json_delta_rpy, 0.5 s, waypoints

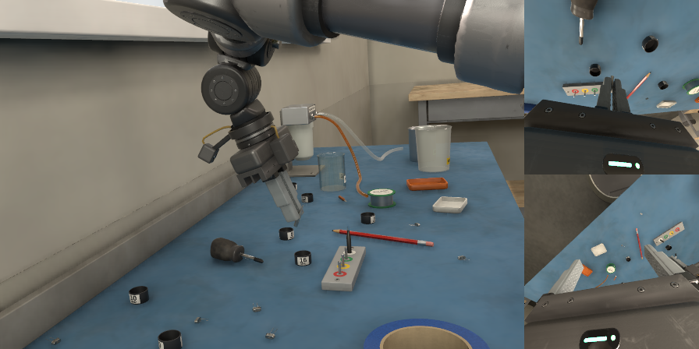R 367 -123 1151, 0 0 -100, 0 100 0, 110. L 560 118 922, -25 -24 -94, 25 -95 18, 6. Camera 56 684 1145, 69 -69 -21, -72 -69 -9

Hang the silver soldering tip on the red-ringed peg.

{"right": {"position": {"x": 0.2, "y": 0.3, "z": -0.1}}, "left": {"position": {"x": -87.0, "y": 45.1, "z": 3.0}, "rotation": {"roll": 1.6, "pitch": 24.4, "yaw": 19.2}, "grip": 0.00}}
